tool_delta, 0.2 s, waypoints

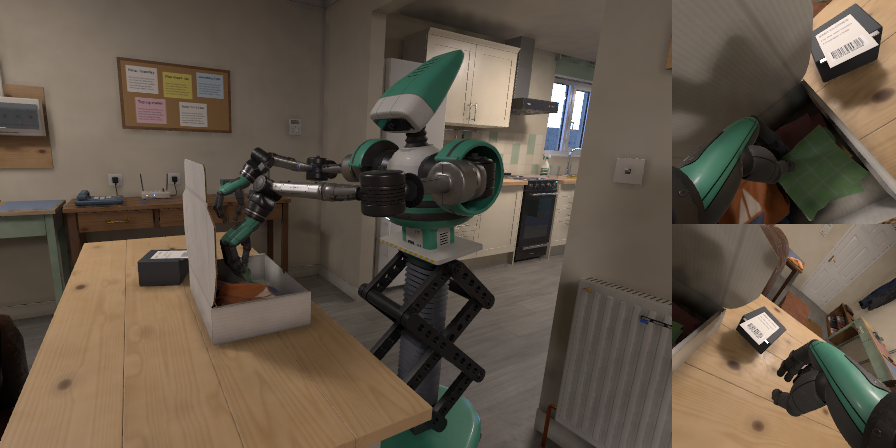R -339 240 1189, -4 100 -3, -92 -5 -40, 19, tips 15 30 124, 21 64 125, 4 64 125, -13 64 121, -28 66 109. L -244 324 937, 13 99 6, 87 -15 47, 0, tips 16 -37 126, 21 -51 126, 5 -50 127, -13 -47 122, -28 -49 109. Base. Camera 1205, 1 21 98, 100 -3 0

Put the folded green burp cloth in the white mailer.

R500500500498500500501t500500500m500501500r500500501l500500500 L500474510500500500500t504458477i498523489m500514493r500499500l500499500 B500500500
